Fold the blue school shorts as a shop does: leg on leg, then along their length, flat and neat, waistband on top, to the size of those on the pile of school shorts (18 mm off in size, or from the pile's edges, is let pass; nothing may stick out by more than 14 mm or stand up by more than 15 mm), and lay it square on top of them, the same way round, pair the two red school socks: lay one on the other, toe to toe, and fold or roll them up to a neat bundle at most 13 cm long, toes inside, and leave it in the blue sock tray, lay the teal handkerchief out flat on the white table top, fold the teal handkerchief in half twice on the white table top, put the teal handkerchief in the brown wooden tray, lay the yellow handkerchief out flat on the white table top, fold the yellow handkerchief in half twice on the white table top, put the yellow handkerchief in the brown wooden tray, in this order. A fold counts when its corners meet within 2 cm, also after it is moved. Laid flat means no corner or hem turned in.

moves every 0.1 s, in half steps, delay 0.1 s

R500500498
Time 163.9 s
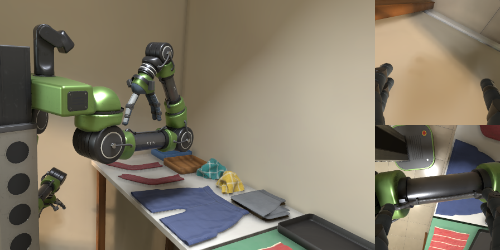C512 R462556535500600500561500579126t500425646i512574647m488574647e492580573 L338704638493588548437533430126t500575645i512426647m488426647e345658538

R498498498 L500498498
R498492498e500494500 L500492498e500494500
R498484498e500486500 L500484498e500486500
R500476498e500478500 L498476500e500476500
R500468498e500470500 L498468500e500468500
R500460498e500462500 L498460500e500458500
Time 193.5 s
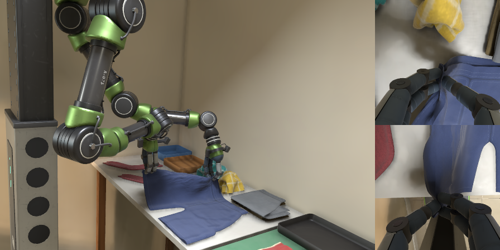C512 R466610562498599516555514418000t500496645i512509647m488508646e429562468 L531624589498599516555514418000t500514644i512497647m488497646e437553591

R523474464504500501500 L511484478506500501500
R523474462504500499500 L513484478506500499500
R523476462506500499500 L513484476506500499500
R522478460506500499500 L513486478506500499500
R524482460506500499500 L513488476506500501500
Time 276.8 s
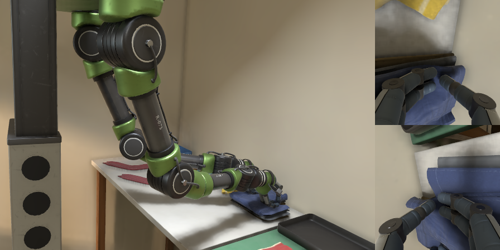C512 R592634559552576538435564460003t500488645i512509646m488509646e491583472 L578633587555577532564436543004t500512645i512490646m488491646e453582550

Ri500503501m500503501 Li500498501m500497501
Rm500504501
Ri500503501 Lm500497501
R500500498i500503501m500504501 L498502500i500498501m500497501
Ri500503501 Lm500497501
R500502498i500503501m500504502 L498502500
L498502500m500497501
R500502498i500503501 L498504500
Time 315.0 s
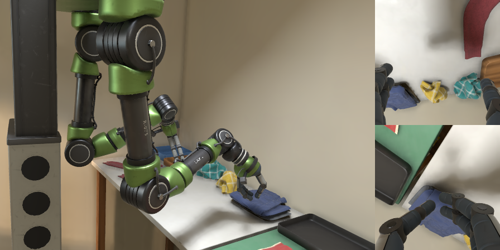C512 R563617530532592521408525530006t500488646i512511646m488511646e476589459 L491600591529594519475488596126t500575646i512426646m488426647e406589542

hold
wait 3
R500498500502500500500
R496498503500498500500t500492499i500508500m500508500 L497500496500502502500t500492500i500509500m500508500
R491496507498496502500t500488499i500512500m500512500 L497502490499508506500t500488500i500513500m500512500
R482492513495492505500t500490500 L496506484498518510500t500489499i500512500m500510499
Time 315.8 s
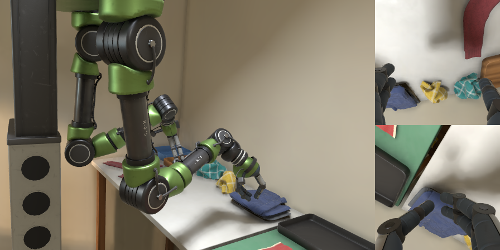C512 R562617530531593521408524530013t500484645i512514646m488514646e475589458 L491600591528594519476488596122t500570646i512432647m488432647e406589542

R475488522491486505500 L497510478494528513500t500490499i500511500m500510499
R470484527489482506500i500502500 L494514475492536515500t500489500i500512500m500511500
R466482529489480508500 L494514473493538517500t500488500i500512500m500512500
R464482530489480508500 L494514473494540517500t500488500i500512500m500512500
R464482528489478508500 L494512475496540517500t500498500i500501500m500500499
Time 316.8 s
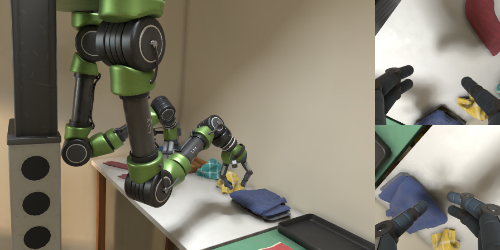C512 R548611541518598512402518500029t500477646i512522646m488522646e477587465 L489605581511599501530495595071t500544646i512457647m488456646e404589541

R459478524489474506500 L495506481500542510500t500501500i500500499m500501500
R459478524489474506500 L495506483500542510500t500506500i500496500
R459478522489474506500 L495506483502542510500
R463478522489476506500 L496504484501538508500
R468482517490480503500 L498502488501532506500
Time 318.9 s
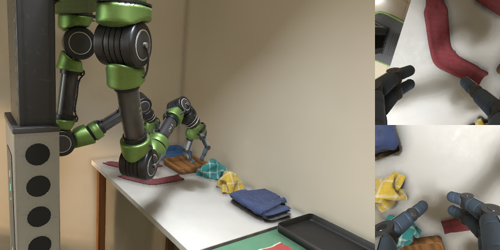C512 R511605593509599504409510461029t500477646i512522646m488522646e462586509 L459607615500600500558500581068t500543645i512458647m488458646e378589568

B499567534
B499564533
B499560531
B499554527
B500547523
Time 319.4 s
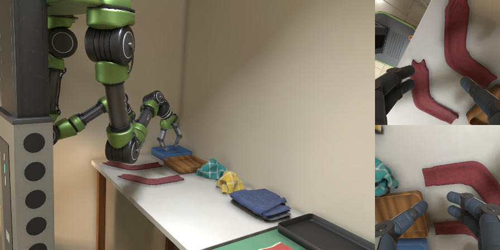C512 R480605633509599505414511450029t500477646i512522646m488522646e443586544 L427607648500600500548500588068t500543645i512458647m488458646e352589592

B500539520
B500530515
B500519510
B501509505
hold
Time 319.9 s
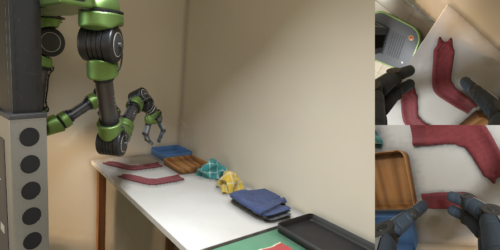C512 R462605653509599506418511444029t500477646i512522646m488522646e431586561 L407607665500600500542500591068t500543645i512458647m488458646e337589604

hold
hold
hold
hold
R497506505 L496508503t500499500i500501500m500501500
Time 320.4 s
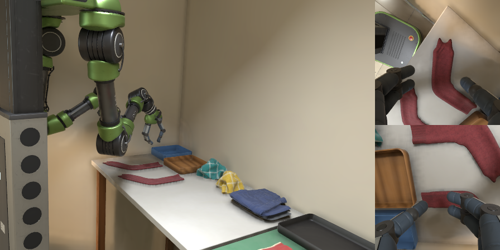C512 R462605653509599506418510444029t500477646i512522646m488522646e431586562 L408607665500600500542500591068t500543645i512458647m488458646e336589604

R500516510 L496516503t500493500i500505500m500505500
R499530520498500502500 L495528505t500497500i500503500m500503500
R498540529 L493538507t500493500i500506500m500506500
R495546533499500504500 L491544509t500501500i500499500m500499500
R495548533499500504500 L492546511i500499500m500499500
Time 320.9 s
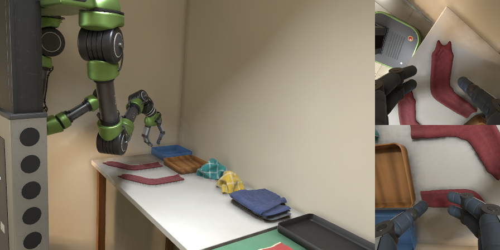C512 R462609657508600505418509444029t500477646i512522646m488522646e431585564 L406611666500600500542500591060t500539645i512462647m488462646e335588603

R495546535499500504500 L490546512
R495546535499500504500 L490546512
R495548533499500504500 L489548510
R495548533499502504500 L492546511
R497548531497502505500 L491546509
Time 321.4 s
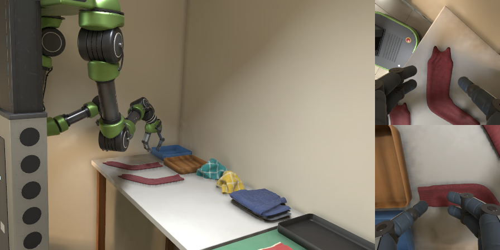C512 R461620665505600503417506444029t500477646i512522646m488522646e431583569 L404622669500600500542500591062t500540645i512461647m488461646e333588600

R497548533497500505500 L491548509
R496550529497500505500 L493550507500498500500
R495552523497500505500 L495550505
R496556513 L496550503
R495556509 L498550500
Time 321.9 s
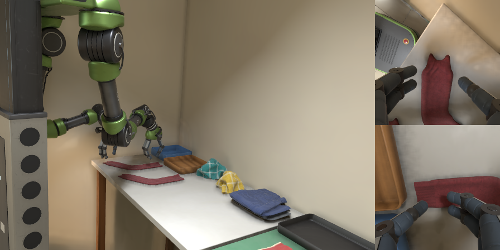C512 R460631671501600500417501445029t500477646i512522646m488522646e432580576 L403632671500600499541500591062t500540645i512461647m488461646e332587598

R496550503500500502500 L500542498
R498536500 L500532498
R500520498 L500518498
L500508498
hold
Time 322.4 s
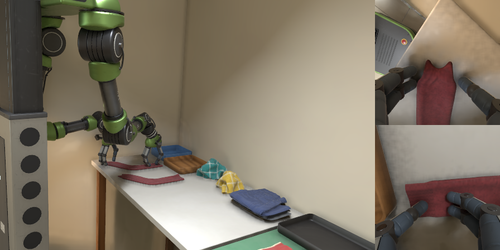C512 R459641673500600500417500445029t500477646i512522646m488522646e433579578 L403641671500600499541501591062t500540645i512461647m488461646e332587597

Rt500499500
hold
Rt500504500i500496500m500496500 Lt500496500i500504500m500504500
Rt500505500 Lt500495500i500505500m500505500
Rt500505500i500496500m500496500
Rt500505500i500496500m500496500 Lt500495500i500505500m500505500
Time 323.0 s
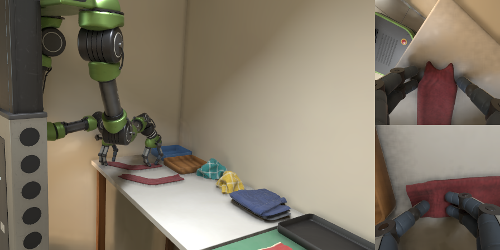C512 R459641673500600500417500445022t500480645i512519646m488519646e433579578 L403641672500600500541500591056t500537645i512464646m488464646e332587597

Rt500505500i500496500m500496500 Lt500495500i500505500m500505500
R500500498t500505500i500496500m500496500 Lt500495500i500505500m500505500
Rt500505500i500496500m500496500 Lt500495500i500505500m500505500
Rt500505500i500496500m500496500 Lt500495500i500505500m500505500
Rt500505500i500496500m500495500 Lt500495500i500505500m500505500
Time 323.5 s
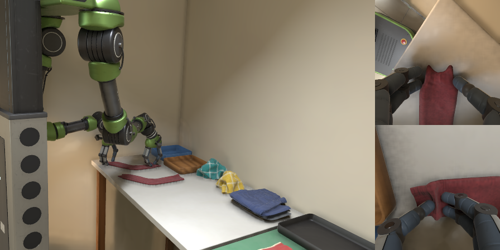C512 R459641673500600500417500445009t500488645i512514646m488514646e433579578 L403641672500600500541500591045t500531645i512469646m488470646e332587597

Rt500505500i500496500m500495500 Lt500495500i500505500m500505500
Rt500505500i500495500m500495500 Lt500495500i500505500m500505500
Rt500505500i500495500m500495500 Lt500495500i500505500m500505500
Rt500505500i500495500m500495500 Lt500495500i500505500m500505500
Rt500505500i500495500m500494500 Lt500495500i500505500m500505500
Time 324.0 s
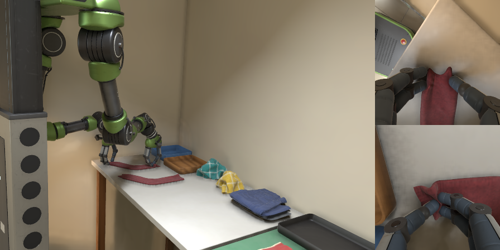C512 R459641673500600500417500445000t500494646i512509647m488509647e433579578 L403641672500600500541500591031t500525645i512476646m488478646e332587597

Rt500501499i500494499m500493499 Lt500495500i500505500m500505500
Ri500493499m500492499 Lt500495500i500505500m500505500
Rt500504498i500497498m500496498 Lt500495500i500505500m500505500
Rt500508497i500496498m500495497 Lt500495500i500505500m500505500
Rt500512496i500494497m500493496 Lt500495500i500505500m500505500
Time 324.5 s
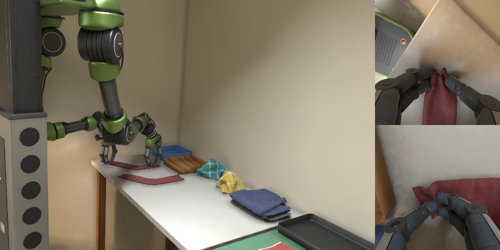C512 R459640673500600500417500445000t500492646i512506647m488506648e433579578 L403641672500600500541500591018t500519645i512484646m488485647e332587597

Rt500513495i500492497m500491496 Lt500495500i500505500m500505500
Ri500491496m500490496 Lt500495500i500505500m500505500
Lt500495500i500505500m500505500
Lt500495500i500505500m500505500
Lt500495500i500505500m500505500
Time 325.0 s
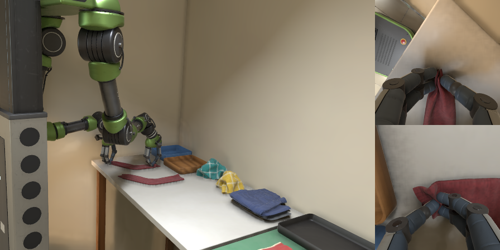C512 R460640673500600500417500445000t500494646i512507647m488507648e433579578 L403641672500600500541500591004t500512645i512491647m488492647e332587597

Lt500495500i500505500m500506500
Lt500494500i500506500m500506500
Lt500498499i500507499m500507499
Lt500494497i500504498m500506497
Lt500490496i500507497m500509496
Lt500486495i500508496m500510496
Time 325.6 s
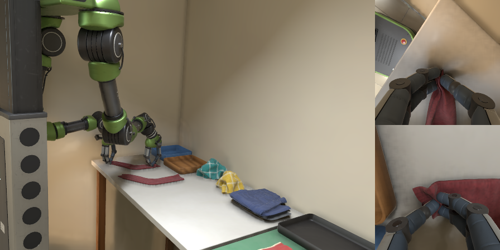C512 R459640673500600500417500445000t500494646i512507647m488507648e433579578 L403641672500600500541500591000t500512647i512495647m488494648e332587597

Lt500486495i500509496m500511496
hold
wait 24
R499492496 L499494496
R499478492 L499480494
R496458486 L500460488
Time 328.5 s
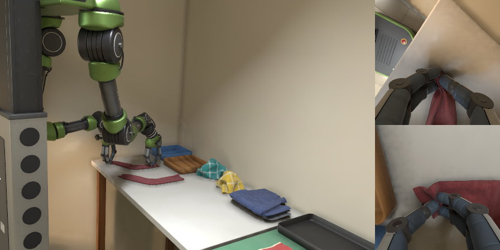C512 R459640672500600500417500445000t500494646i512507648m488507648e433579578 L403640671500600500541500591000t500511647i512495647m488495648e332587597

R495444481 L500444484
R494436477 L499434478m500510495
R494432475 L499432478
R496432474 L498432476
R496434472 L498436476
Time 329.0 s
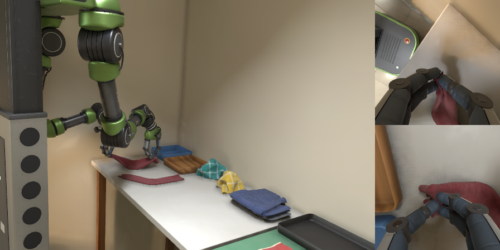C512 R459628669500600500417500445000t500494646i512507648m488507648e432581574 L403628668500600500541500591000t500510646i512495647m488495648e330587597

R497436470 L500438472
R499440466 L501440467
R504448457 L508448458
R510460448 L513458450
R520470442 L522470442
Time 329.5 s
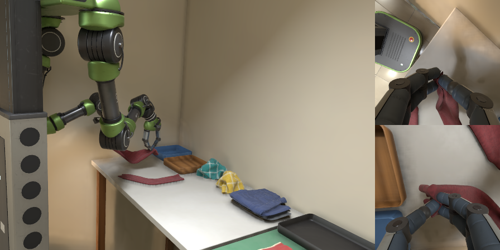C512 R458615662500600500417500445000t500494646i512507648m488507648e432583570 L403616662500600500541500591000t500510646i512495647m488495648e329587599

R527478437 L527478439
R531484437 L531484439
R531488437 L533486438
R531490439 L533490436
R531492439 L533492436
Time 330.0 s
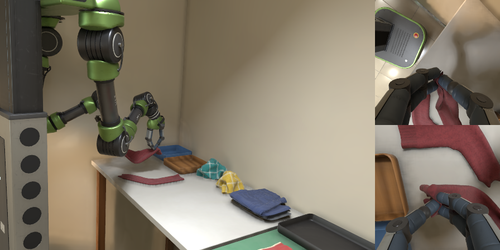C512 R464611649500600500417500445000t500494646i512507648m488507648e432586561 L409611649500600500541500591000t500510646i512495647m488495648e327587604

R533494436 L533494438
R533496436 L533496438
R533498438 L535498438
R535500438 L535498438
R533500438 L533498438
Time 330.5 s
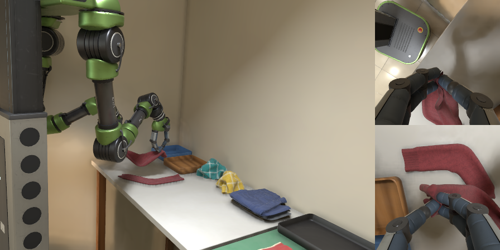C512 R471610636500600500417500445000t500494646i512507648m488507648e432588552 L417611636500600500541500591000t500510646i512495647m488495648e330588611

R533500438 L533500438
R533500436 L533500438
R533500438 L533502438
R535502438 L533502438
R535504440 L535502440
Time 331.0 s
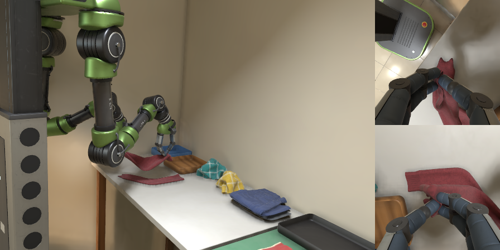C512 R479610622500600500417500445000t500494646i512507648m488507648e430590543 L424611623500600500541500591000t500510646i512495647m488495648e337589614

R535504440500500498500 L535504440
R531506441 L534504442
R527504449 L529504451
R520504461 L521502462
R513502478 L511502476
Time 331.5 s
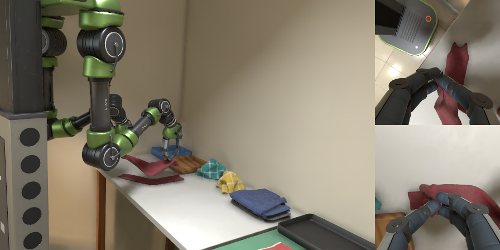C512 R486612610500600500417500445000t500494646i512507648m488507648e427590535 L432612611500600500541500591000t500510646i512495647m488495648e347590614

R504502489
L499500496
hold
hold
hold
hold
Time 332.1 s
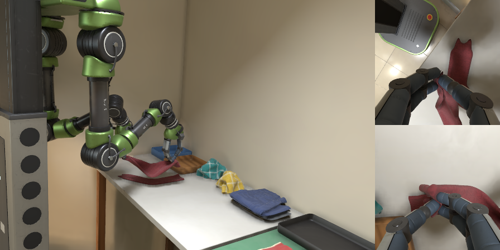C512 R487612608500600500417500445000t500494646i512507648m488507648e426590534 L433612609500600500541500591000t500510646i512495647m488495648e349590613

hold
R499502504 L499504504
R499508508 L497508509
R498516514 L498516516
R497522519 L497522521
R497524523 L497526523
R497526523 L497528523
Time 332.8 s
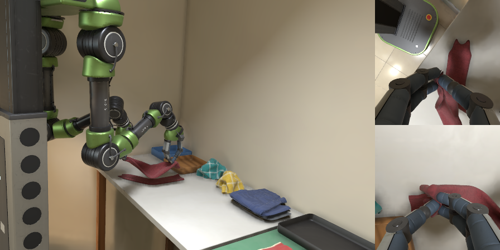C512 R487614611500600500417500445000t500494646i512507648m488507648e427590535 L433614611500600500541501591000t500510646i512495647m488495648e347590614

R497526523 L497528523
R497528521 L497530521
R497530521 L497530521
R499530520 L499530518
R499530520 L499530520
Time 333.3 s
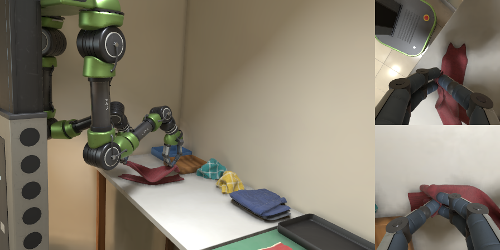C512 R487621616500600500417500445000t500494646i512507648m488507648e428590536 L432621616500600500541501591000t500510646i512495647m488495648e344590614

R499530520 L499530518
R497528519 L497528521
R497528519 L497528519
R497528519 L497530521
R499528520 L499530520
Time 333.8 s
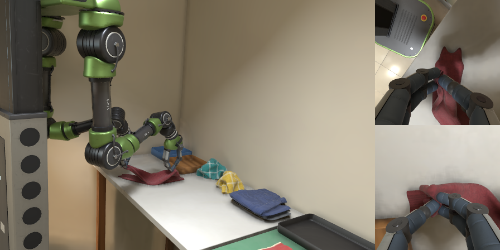C512 R487627620500600500417500445000t500494646i512507648m488507648e429590538 L432627621500600500541501591000t500510646i512495647m488495648e342590614

R499530520 L499530520
R499528520 L499528520
R497530521 L497528521
R497528519 L497528519
R498524516 L498524516502500498500
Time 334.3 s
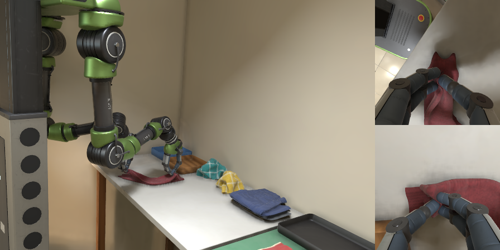C512 R487634624500600500417500445000t500494646i512507648m488507648e430590541 L432634625500600499541501591000t500510646i512495647m488495648e340590614

R500518512 L498518512
L499510506
R498504502 L498504502
hold
hold
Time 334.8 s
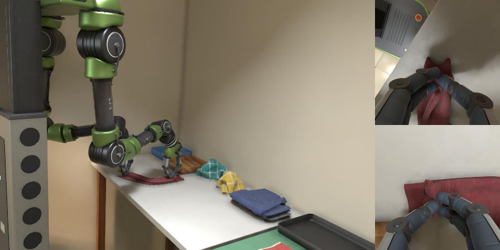C512 R487638627500600500417500445000t500494646i512507648m488507648e431590542 L432638628501600500541500591000t500510646i512495647m488495648e339589613

hold
R500498500t500508496i500494497m500493497 Lt500492496i500504497m500506496
R502498502t500496498i500505498m500504498 Lt500509500i500487501m500489500
Rt500482499i500516499m500516499 Lt500526500i500475501m500472500
R502498502t500477500i500520500m500520499 Lt500528500i500470500m500467499
R502498502m500517500 L500498498t500524499i500476499m500473499
R504498501m500509500 Li500483499
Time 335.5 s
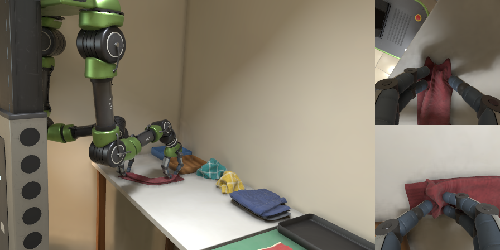C512 R487638628500600500417500445023t500480646i512519646m488519647e431589543 L432638628501600500541500591040t500530647i512475648m488473648e339589613

R504498501
R504498501
R502498502 L498498500
R502498502
R502498502
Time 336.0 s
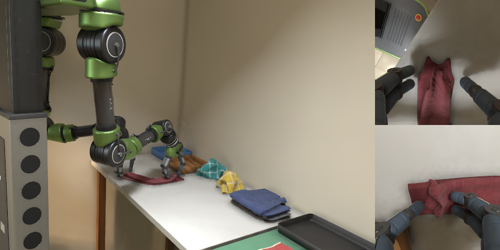C512 R488638628500600500417500445040t500471646i512528647m488528647e432589543 L432638628501600500541500591068t500543646i512458647m488458647e339589613

R502496502 L498496498
R504492501 L500492498
R505484503 L500486498
R505476503 L500480498
R505468505 L498474498
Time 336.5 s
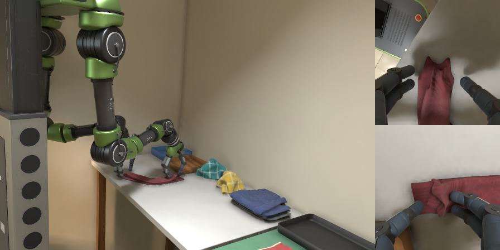C512 R489637629500600500417500445040t500471646i512528647m488528647e432589544 L432636628501600500541500591068t500543646i512458647m488458647e339589613

R507462505 L498470498
R509458505 L498470498
R509460505 L500474500
R507466505 L500482500
R504478501 L500488500
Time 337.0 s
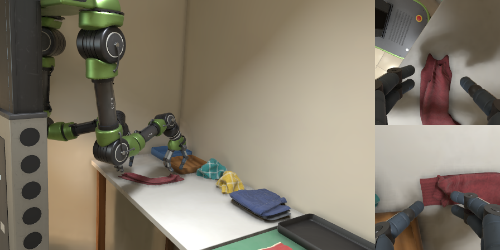C512 R491629630500600500417500445040t500471646i512528647m488528647e434589547 L432631628501600500541500591068t500543646i512458647m488458647e340590613

R500490500
hold
hold
hold
R495502497
R491506493
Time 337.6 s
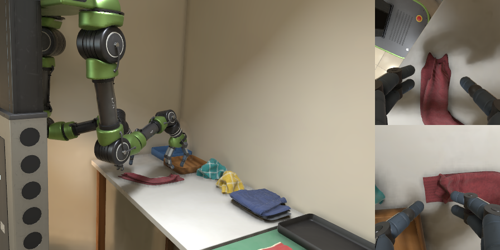C512 R492626630500600500417500445040t500471646i512528647m488528647e434589548 L432629628501600500541500591068t500543646i512458647m488458647e340590613

R482514489
R476520486
R473524484
R475526484
R482530487
